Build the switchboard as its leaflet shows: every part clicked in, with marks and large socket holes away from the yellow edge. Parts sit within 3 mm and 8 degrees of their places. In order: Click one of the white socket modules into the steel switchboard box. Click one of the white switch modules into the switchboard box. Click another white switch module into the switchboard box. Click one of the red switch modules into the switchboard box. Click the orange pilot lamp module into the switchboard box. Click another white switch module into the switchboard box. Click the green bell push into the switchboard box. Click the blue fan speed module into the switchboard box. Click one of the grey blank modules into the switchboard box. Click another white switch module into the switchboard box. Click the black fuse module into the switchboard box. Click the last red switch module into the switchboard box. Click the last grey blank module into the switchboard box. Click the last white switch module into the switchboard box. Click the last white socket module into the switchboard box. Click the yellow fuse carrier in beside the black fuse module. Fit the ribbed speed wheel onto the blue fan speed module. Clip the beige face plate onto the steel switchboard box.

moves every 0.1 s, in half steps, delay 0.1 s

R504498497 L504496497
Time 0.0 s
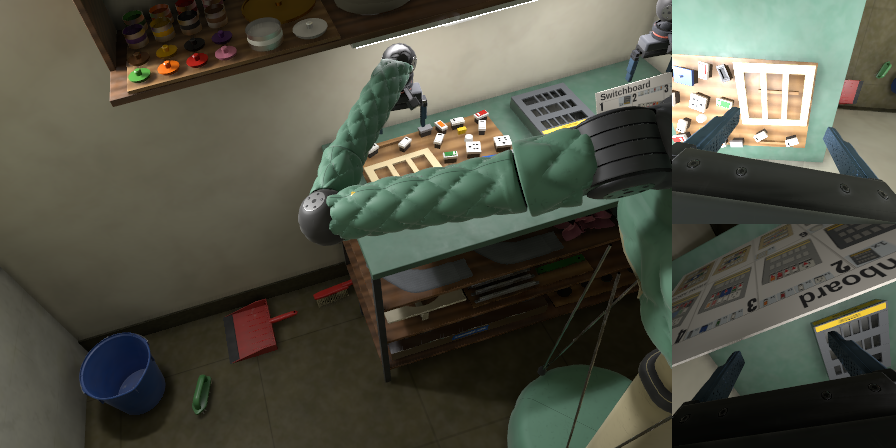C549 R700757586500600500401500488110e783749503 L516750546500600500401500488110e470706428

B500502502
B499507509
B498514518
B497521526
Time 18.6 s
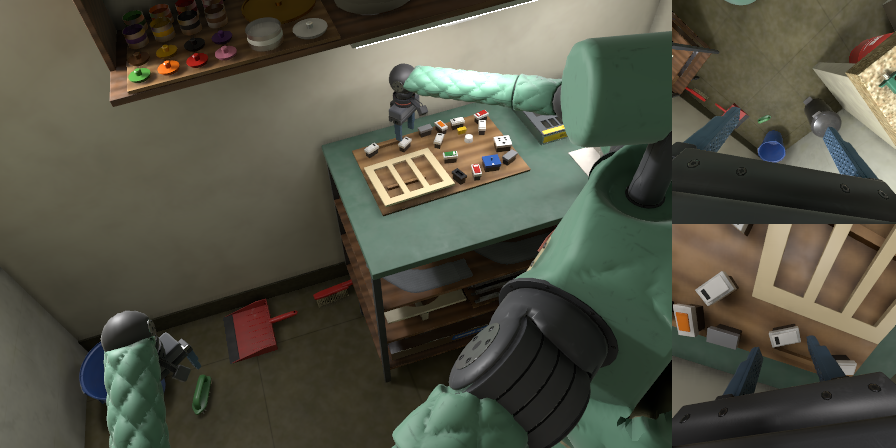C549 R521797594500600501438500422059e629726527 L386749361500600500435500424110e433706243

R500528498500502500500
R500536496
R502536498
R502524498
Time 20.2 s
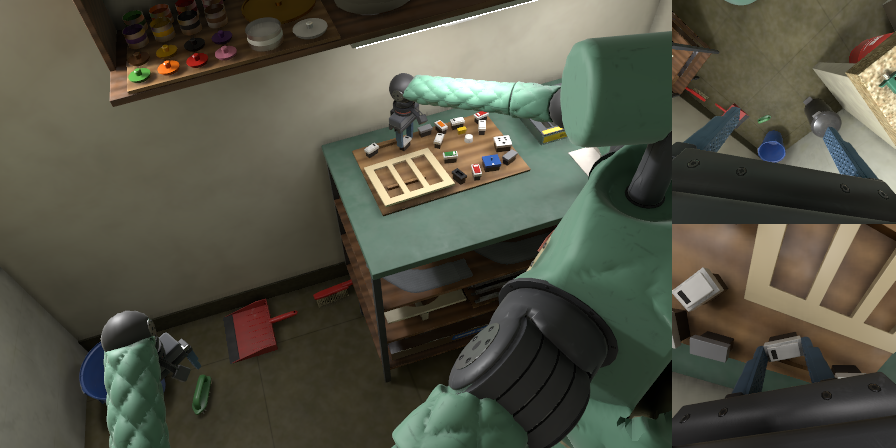C549 R521801594500600501437500422045e628728526 L386750361500600500435500424110e433706243

R526416507500494500500
R561428517498488500500
R593454528498482500500e557462509
R612476535500478500500e564462505
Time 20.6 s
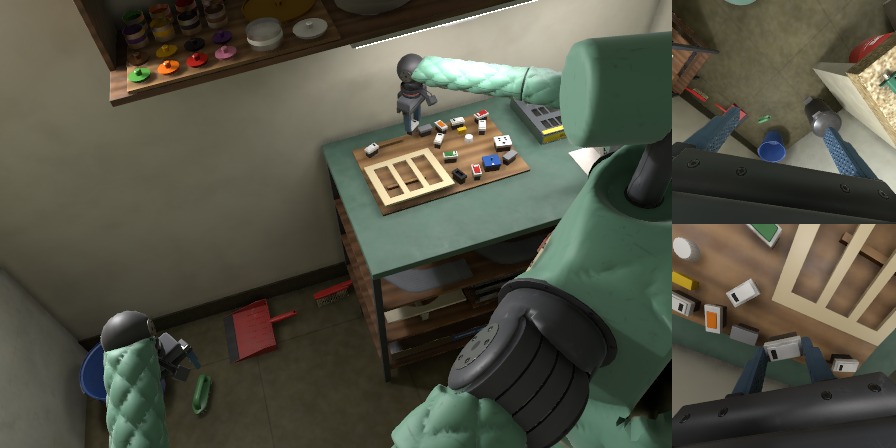C549 R533788598500600500444500417045e640720529 L386750361500600500435500424110e433706243

R616488537500476500500e564468499
R612498535498476500500e556474497
R614498535500474500500
R614498535500474500500
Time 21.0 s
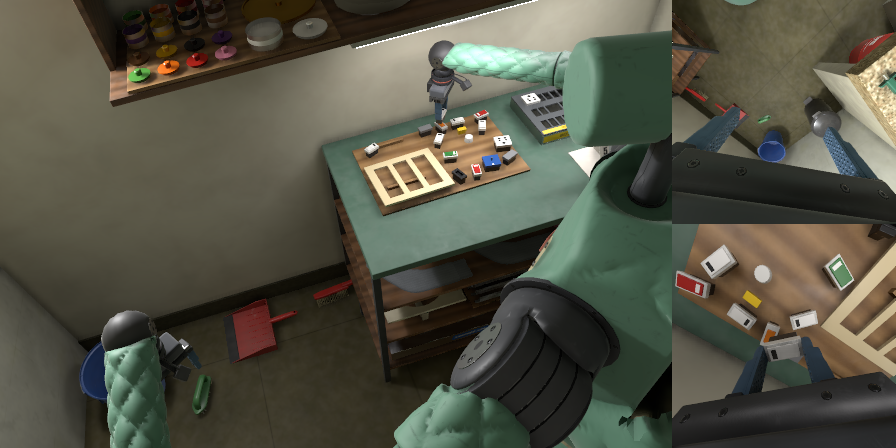C549 R561788607500600500464500407045e657712528 L386749361500600500435500424110e433706243

R614496535500472500500 L500498496
R614496535500472500500
R614496535500472500500
R612496533502472500500
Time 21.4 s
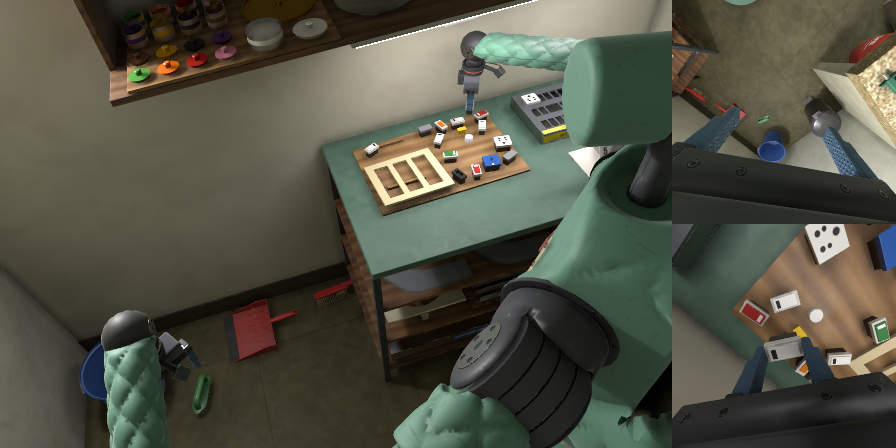C549 R583788615500600500482500402045e670703526 L386749361500600500435500424110e433706243

R614496533502472500500
R610496533500474500500
R610496535500474498500
R614496533500474498500
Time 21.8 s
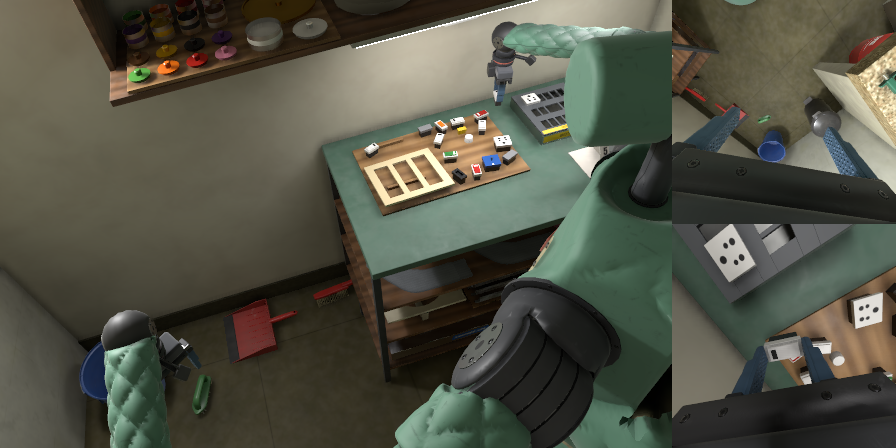C549 R608788623500600500503500400045e679696524 L386749361500600500435500424110e433706244

R614494533502476500500
R610498531502478500500e510482500
R608500531500478500500e502494500
R591506526500482500500
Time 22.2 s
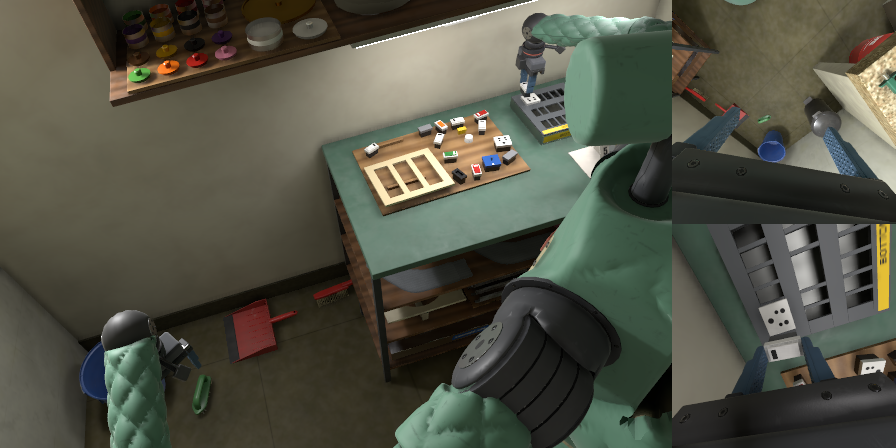C549 R635788632499600500522500403045e684691523 L386749361500600500435500424110e433706244

R569516519500488500500
R539516510502494498500
R514516501
R502508496
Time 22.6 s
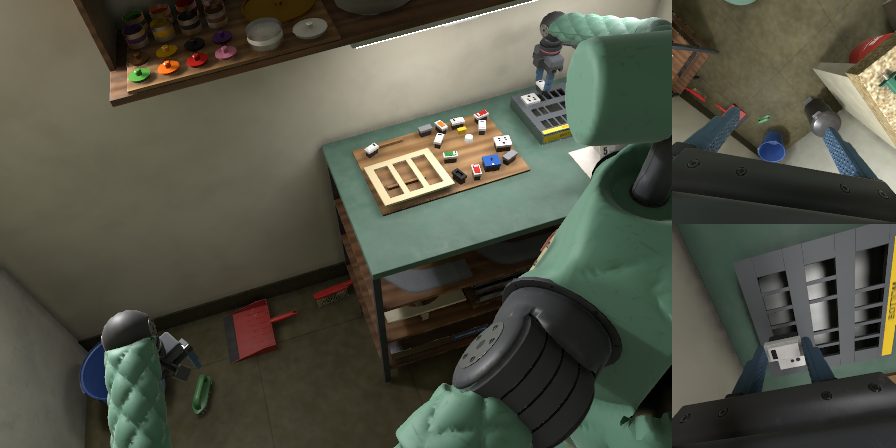C549 R642793634500600500526500404045e684693522 L386749361500600500435500424110e433706244

hold
R502496496500498500500
hold
hold
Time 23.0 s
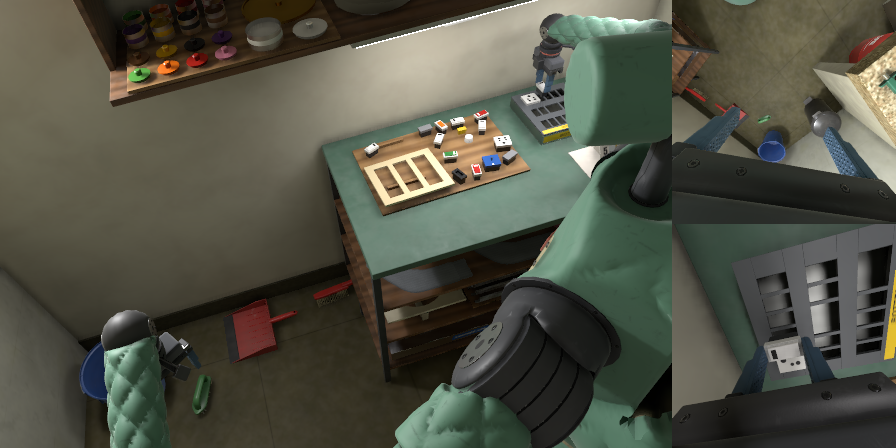C549 R642793634500600500527500404045e683693522 L386749361500600500435500424110e433706244

hold
hold
R498494496
R498492494
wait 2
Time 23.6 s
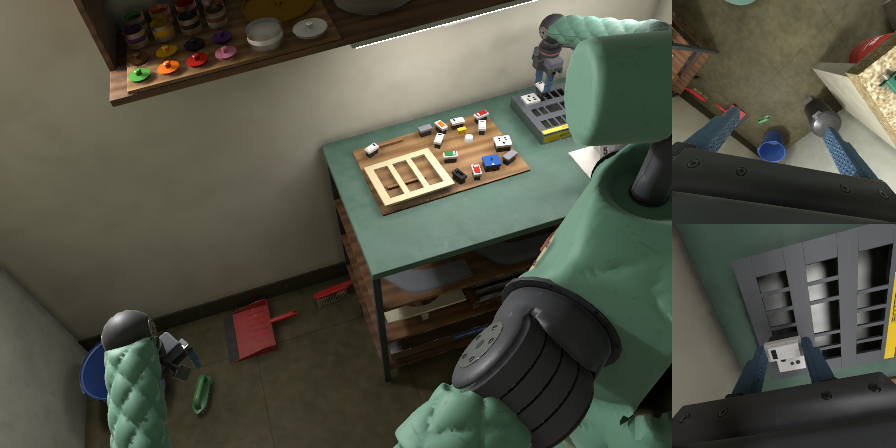C549 R642793634500600500527500404045e684693522 L386749361500600500435500424110e433706244

hold
R502504496500502502500
R504514494
R502520494
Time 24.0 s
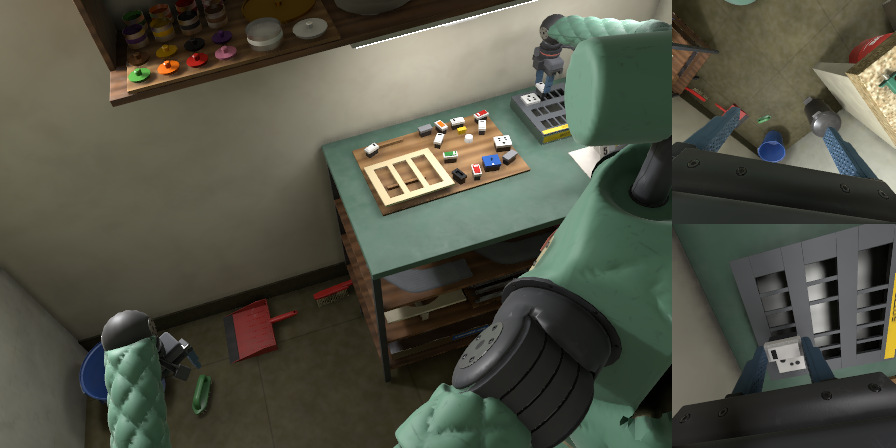C549 R642796633499600500526500404045e683694522 L386749361500600500435500424110e433706244

R500520496
R500522498
R500524498
R500526496
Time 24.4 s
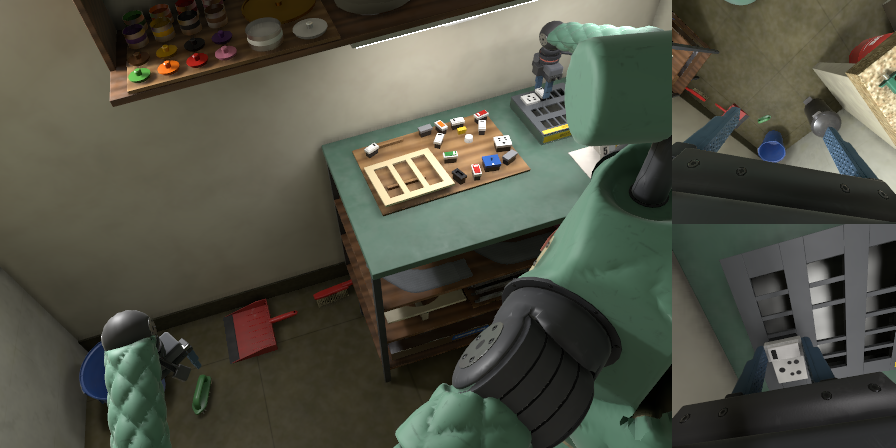C549 R642801634499600500526500404045e681698522 L386749361500600500435500424110e433706244

R500528496
R500528496
R500524496
R500510496
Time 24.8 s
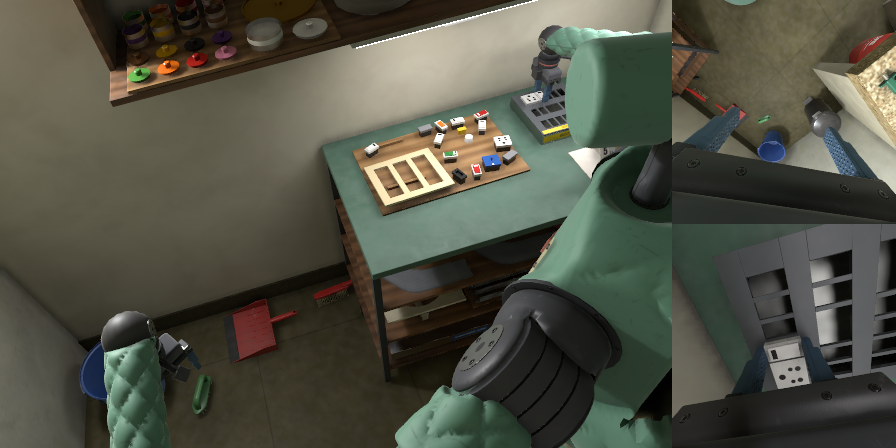C549 R642803634499600500526500403045e679701522 L386750360500600500435500424110e433706244

R500498496
R500496496
hold
hold
